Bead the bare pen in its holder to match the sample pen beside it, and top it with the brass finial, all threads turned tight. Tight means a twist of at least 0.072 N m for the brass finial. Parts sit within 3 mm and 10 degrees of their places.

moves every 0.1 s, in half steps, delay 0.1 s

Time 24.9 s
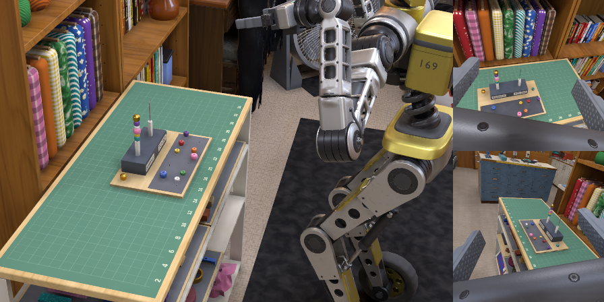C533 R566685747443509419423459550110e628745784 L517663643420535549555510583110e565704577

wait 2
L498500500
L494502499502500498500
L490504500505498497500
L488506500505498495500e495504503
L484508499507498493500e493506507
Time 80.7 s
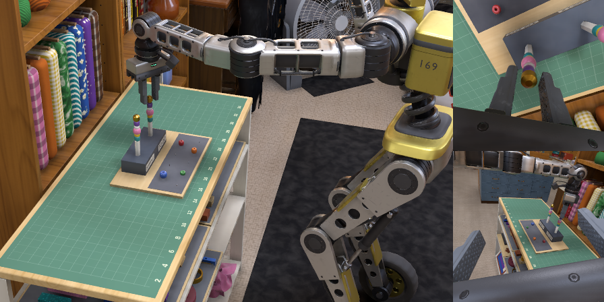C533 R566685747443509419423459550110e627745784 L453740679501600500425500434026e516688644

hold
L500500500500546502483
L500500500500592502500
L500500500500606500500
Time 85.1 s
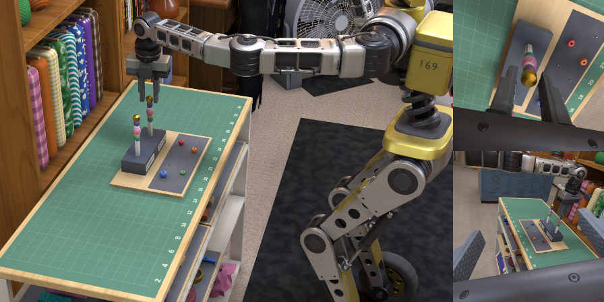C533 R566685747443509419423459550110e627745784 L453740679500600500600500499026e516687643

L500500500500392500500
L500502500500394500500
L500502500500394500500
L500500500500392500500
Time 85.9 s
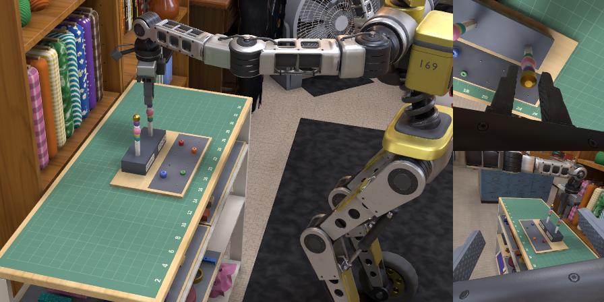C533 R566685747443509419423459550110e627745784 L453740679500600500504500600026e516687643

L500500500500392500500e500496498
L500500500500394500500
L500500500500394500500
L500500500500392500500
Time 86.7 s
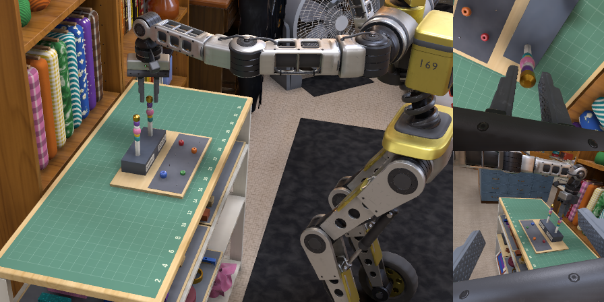C533 R566685747443509419423459550110e628745784 L453740679500600500400500496026e516687643

L502500500500400500500
L500500500500438500500
L500500500500480500500
hold
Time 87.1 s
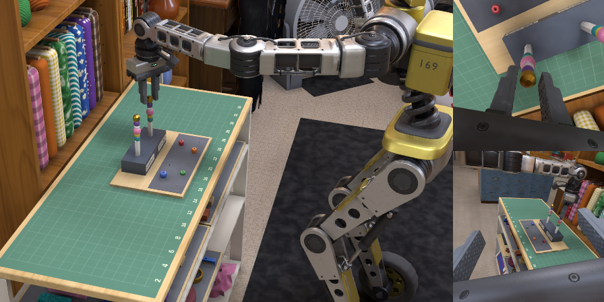C533 R566685747443509419423459550110e628745784 L453740679500600500425500434026e516687643

L500500500500500500500
L500500500500508500484
L500500500500546500500
L500500500500586500500
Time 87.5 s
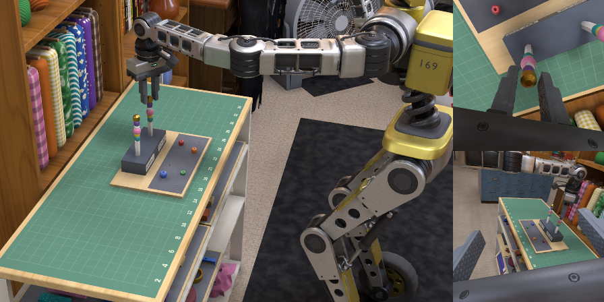C533 R566685747443509419423459550110e628745784 L453740679500600500421500439017e516687643

L498500500500604500500
L498500500500606500500
L500500500500606500493
L500500500500608502500
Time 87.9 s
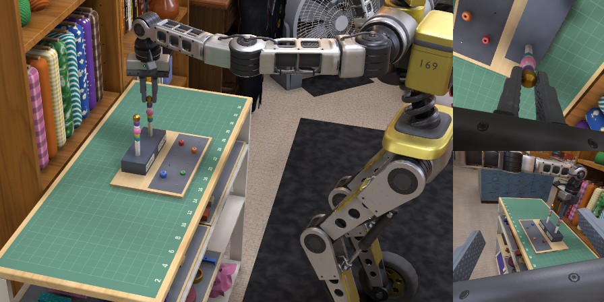C533 R566685747443509419423459550110e628745784 L453740679501600500401501513016e516687644

L500500500500608502500
L500500500500606500500
L498500500500606500500
L500500500500608500500
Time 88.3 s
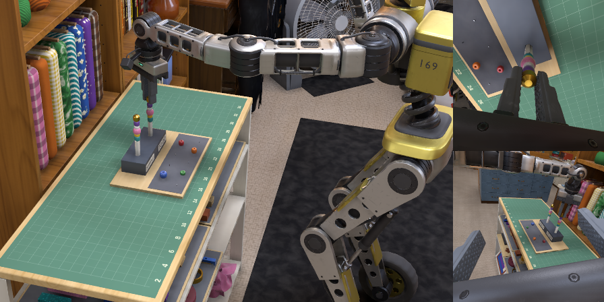C533 R566685747443509419423459550110e628745784 L453740679500600500434500575016e516687643

L500500500500608500500
L500500500500608500500
L500500500500606500500
L500500500500606500500
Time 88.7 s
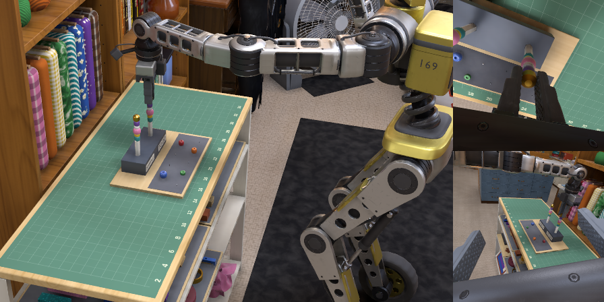C533 R566685747443509419423459550110e628745784 L453740679500600500520500598016e516687643

L500500500500608500500
L500500500500608500500
L500500500500606500500
L500500500500606500500
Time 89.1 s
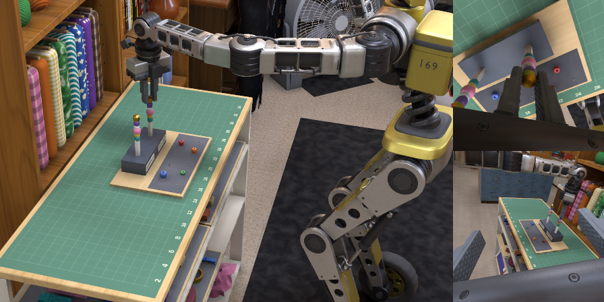C533 R566685747443509419423459550110e628745784 L453741679500600500586500552016e516687643

L500500500500608500500
L500500500500608500500
L500500500500606500500
L500500500500606500500
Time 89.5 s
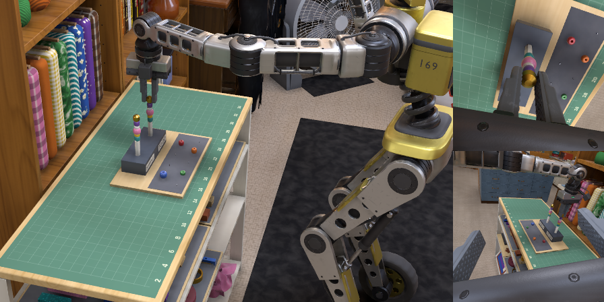C533 R566685747443509419423459550110e628745784 L453741679500600500598500482016e516687643

L500500500500608500500
L500500500500608500500
L500500500500606500500
L500500500500606500500
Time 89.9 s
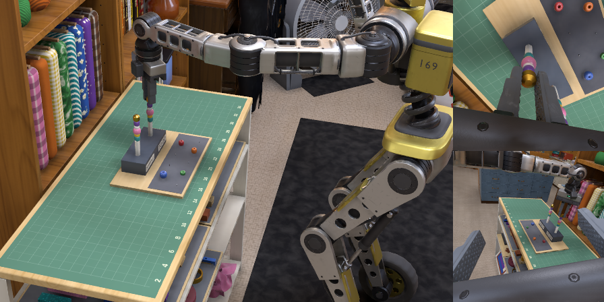C533 R566685747443509419423459550110e628745784 L453741679500600500545500411016e516686643

L500500500500608500500
L500500500500600500500
L500500500500562500500
hold
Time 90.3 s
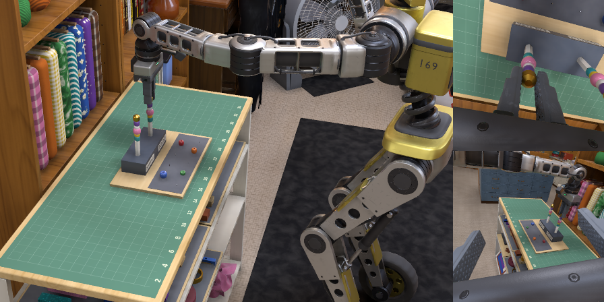C533 R566685747443509419423459550110e628745784 L453741679500600500472500404016e516686643

hold
hold
L500500500500454500510
L500500500500410500500
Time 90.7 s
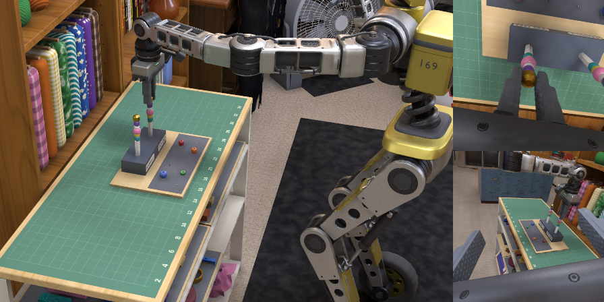C533 R566685747443509419423459550110e628745784 L453741679500600500473500404016e516686643

L500500500500394500500
L500500500500392500500
L500500500500394500500
L500500500500394500500
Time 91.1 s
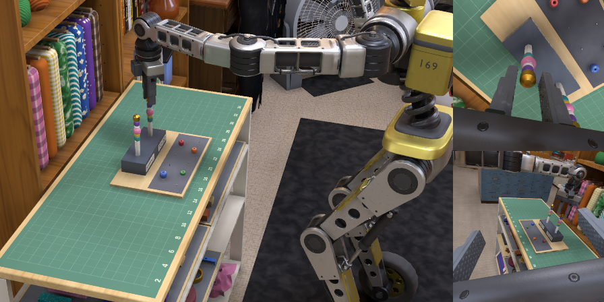C533 R566685747443509419423459550110e628745784 L453741679500600500551500414026e516686643

L500500500500392500500
L500500500500392500500
L500500500500394500500
L500500500500394500500
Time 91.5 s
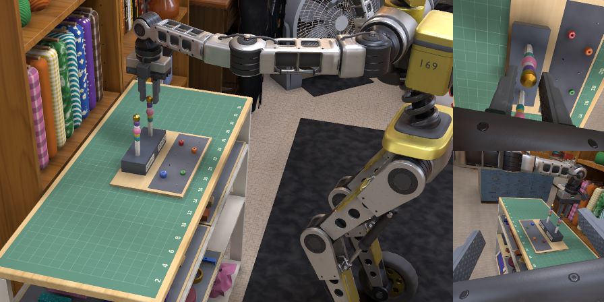C533 R566685747443509419423459550110e628745784 L453741679500600500598500479026e516687643

L500500500500394500500
L500500500500394500500
L500500500500392500500
L500500500500392500500
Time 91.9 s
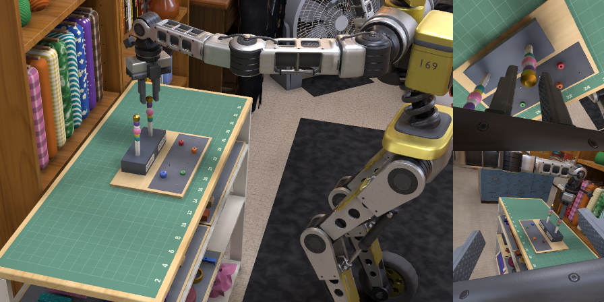C533 R566685747443509419423459550110e628745784 L453740679500600500582500557026e516687643

L500500500500394500500
L500502500500394500500
L500502500500392500500
L500500500500392500500
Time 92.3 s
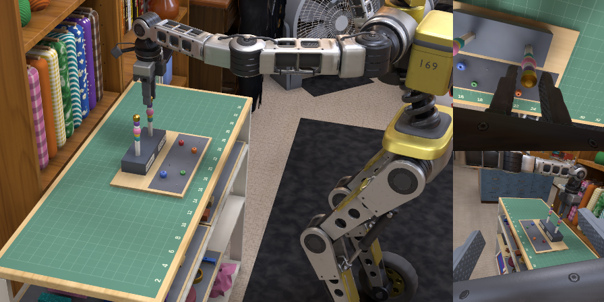C533 R566685747443509419423459550110e628745784 L453741679500600500514500599026e516687643

L500500500500394500500
L500500500500394500500
L500500500500392500500
L500500500500392500500
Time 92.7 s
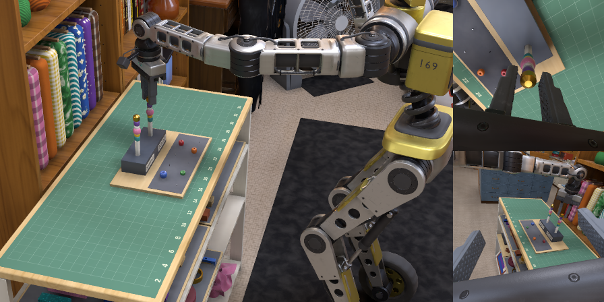C533 R566685747443509419423459550110e628745784 L453741679500600500437500578026e516687643

L500500500500394500500
L500500500500394500500
L500500500500394500500
L500500500500392500500
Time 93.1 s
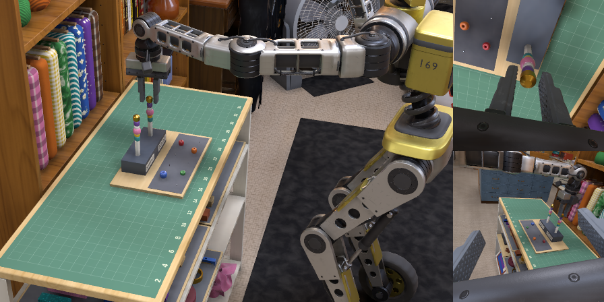C533 R566685747443509419423459550110e628745784 L453741679500600500400500507026e516688643

L500500500500392500500
L500500500500400500500e500490498
L500500500500440500500
L500498500500480500500
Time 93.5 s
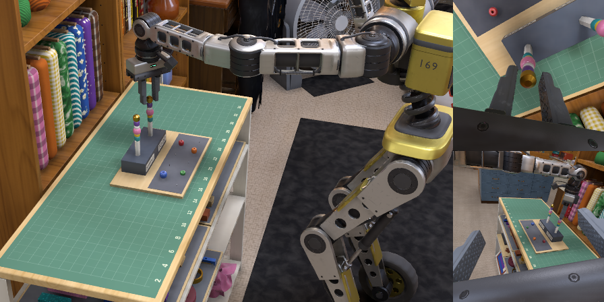C533 R566685747443509419423459550110e628745784 L453741679500600500423500437026e516687643

hold
hold
L500500500500546500483
L500500500500592500500
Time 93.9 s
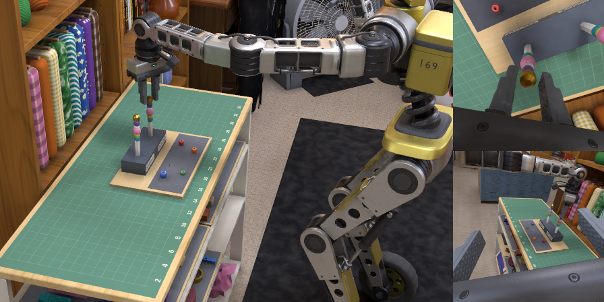C533 R566685747443509419423459550110e628745784 L453741679500600500422500437026e516687643

L500500500500606500500
L500500500500606500500
L500500500500608500500
L500500500500608500500
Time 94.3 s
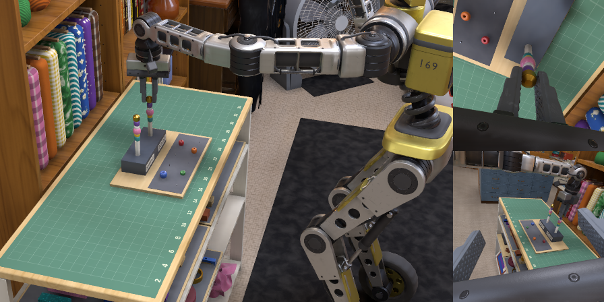C533 R566685747443509419423459550110e628745784 L453741679500600500401500513016e516686643

L500500500500606500500
L500500500500606500500
L500500500500608500500
L500500500500608500500
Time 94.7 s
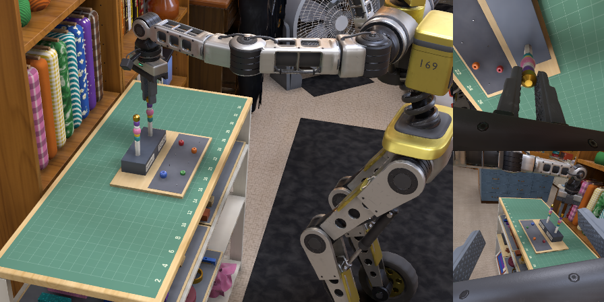C533 R566685747443509419423459550110e628745784 L453741679500600500442500582016e516686643

L500500500500606502500
L500500500500606502500
L500500500500608500500
L498500500500608500500
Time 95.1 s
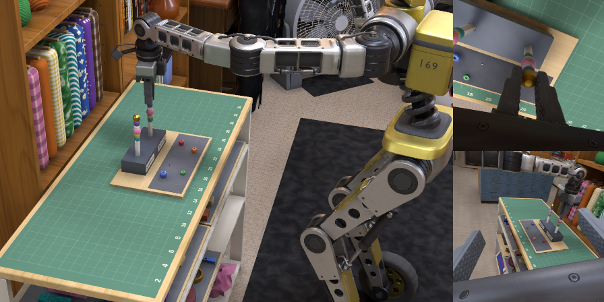C533 R566685747443509419423459550110e628745784 L453741679500600500521500598016e516686643

L500500500500608500500
L500500500500606502500
L500500500500606502500
L498500500500608500500
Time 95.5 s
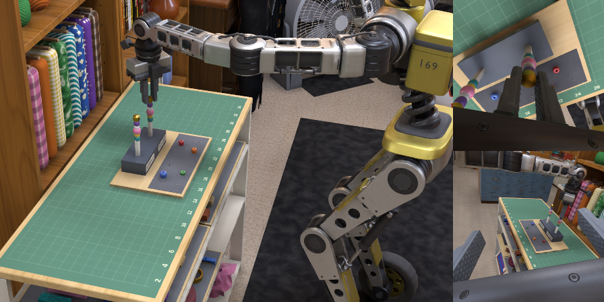C533 R566685747443509419423459550110e628745784 L453741679500600500586500552016e516686643

L498500500500608500500
L500500500500606502500
L500500500500606502500
L498500500500608500500
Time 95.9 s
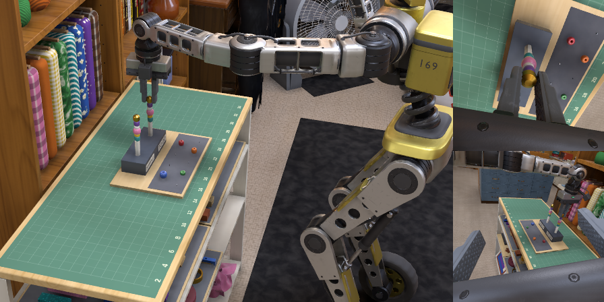C533 R566685747443509419423459550110e628745784 L453741679500600500596500472016e516686643

L498500500500608500500
L500500500500606502500
L500500500500606502500
L500500500500608500500
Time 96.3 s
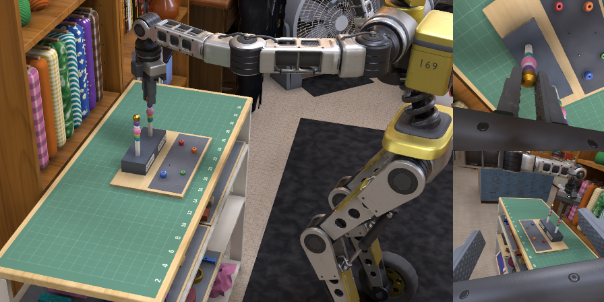C533 R566685747443509419423459550110e628745784 L453741679500600500545500411016e516686643

L500500500500608500500
L500500500500600500500
L500500500500562500500
hold
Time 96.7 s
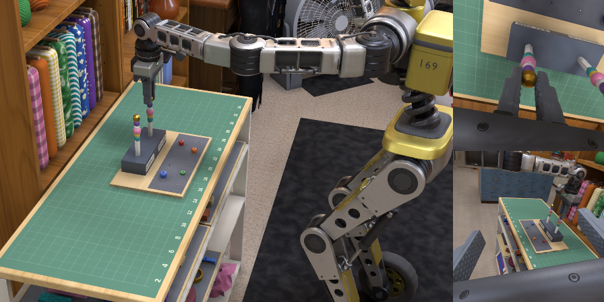C533 R566685747443509419423459550110e628745784 L453741679500600500472500404016e516686643

hold
hold
L500500500500454500510
L500500500500408500500
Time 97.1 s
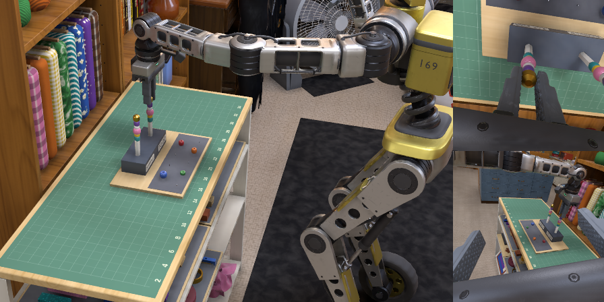C533 R566685747443509419423459550110e628745784 L453741679500600500473500404016e516686643

L500500500500394500500
L500500500500394500500
L500500500500394500500
L500500502500394500500
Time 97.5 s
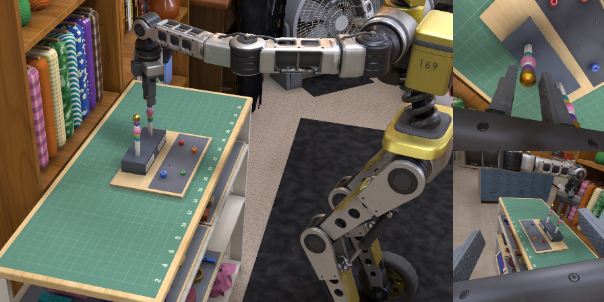C533 R566685747443509419423459550110e628745784 L453741679500600500551500414026e516686643

L500500502502392500500
L500500500502392500500
L500500498500394500500
L500500500500394500500
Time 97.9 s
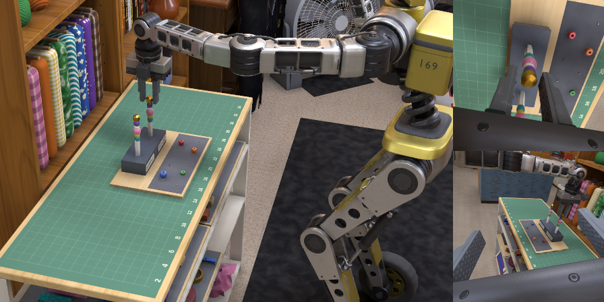C533 R566685747443509419423459550110e628745784 L453741679500600500595500469026e516686643

L500500500500392500500
L500500500500392500500
L500500500500394500500
L500500500500394500500
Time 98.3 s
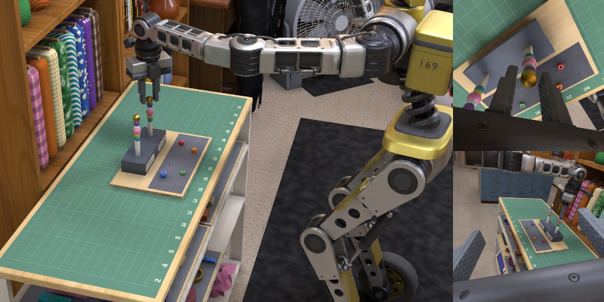C533 R566685747443509419423459550110e628745784 L453741679500600500582500557026e516687643

L500500500500392500500
L500500500500392500500
L500500500500394500500
L500500500500394500500
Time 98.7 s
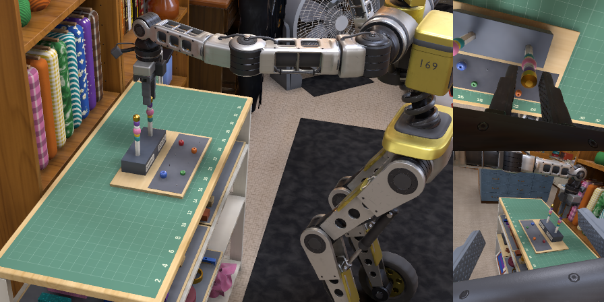C533 R566685747443509419423459550110e628745784 L453741679500600500514500599026e516687643

L500500500500394500500
L500500500500394500500
L500500500500392500500
L500500500500392500500
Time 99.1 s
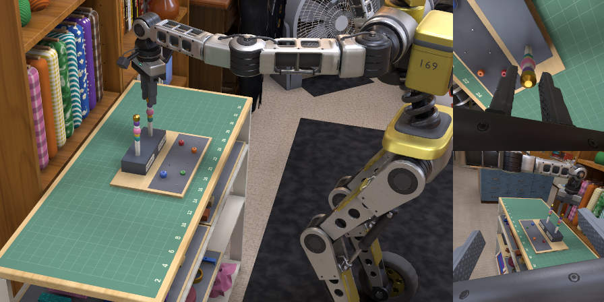C533 R566685747443509419423459550110e628745784 L453741679500600500437500578026e516687643

L500500500500394500500
L502500500500394500500
L502500500500392500500
L500500500500392500500
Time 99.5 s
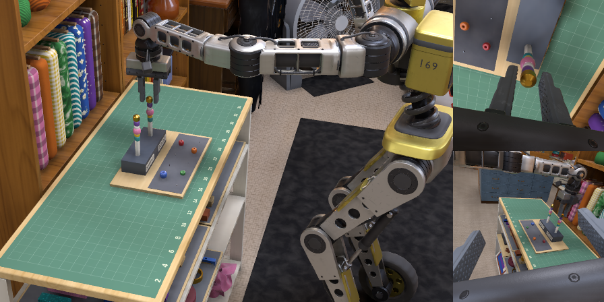C533 R566685747443509419423459550110e628745784 L453741679500600500400500507026e516687643

L500500500500394500500
L500502500500400500500
L500500500500438500500
L500500500
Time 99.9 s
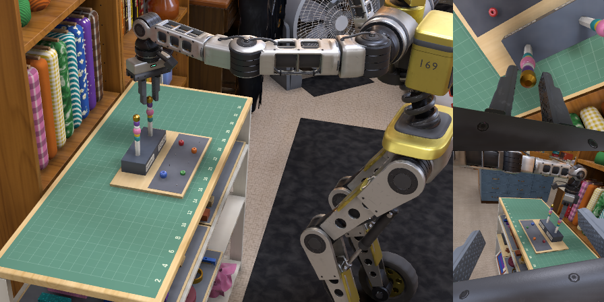C533 R566685747443509419423459550110e628745784 L453741679500600500423500437026e516688643

L500500500500498500500
hold
L500500500500508500483
L500500500500546500500
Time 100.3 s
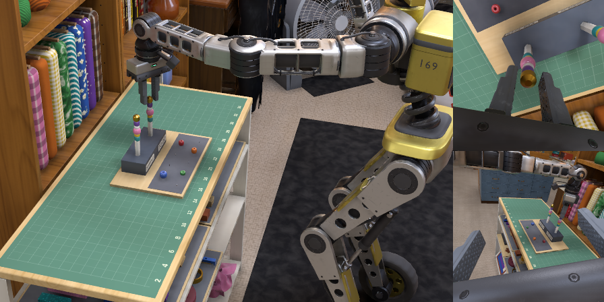C533 R566685747443509419423459550110e628745784 L453741679500600500424500435026e516688643

L500500500500586500500
L500500500500604500500
L500500500500606500500
L500500500500606500500
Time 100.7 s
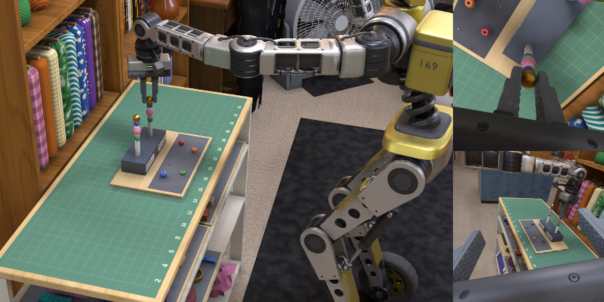C533 R566685747443509419423459550110e628745784 L453741679500600500401500483017e516687643

L500500500500608500500
L500500500500608500493
L500500500500606500500
L500500500500606500500
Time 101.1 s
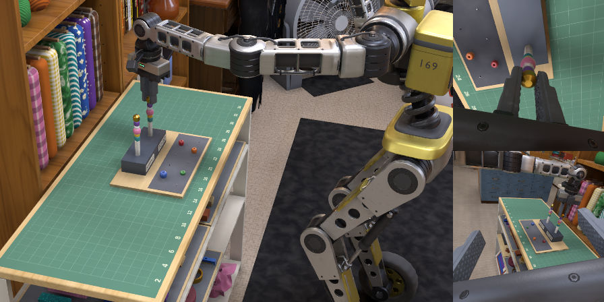C533 R566685747443509419423459550110e628745784 L453741679500600500427500568016e516687643

L500500500500608500500
L500500500500608500500
L500500500500606500500
L500500500500606500500
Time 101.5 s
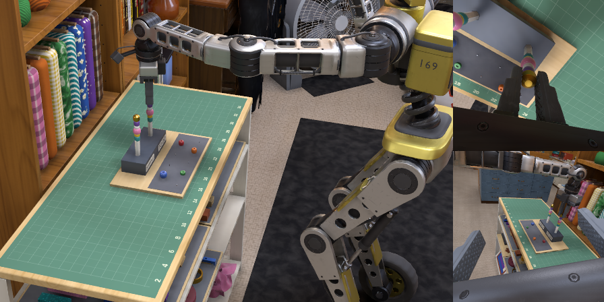C533 R566685747443509419423459550110e628745784 L453741679500600500500500600016e516687643

L500500500500608500500
L500500500500608502500
L500500500500606502500
L498500500500606500500
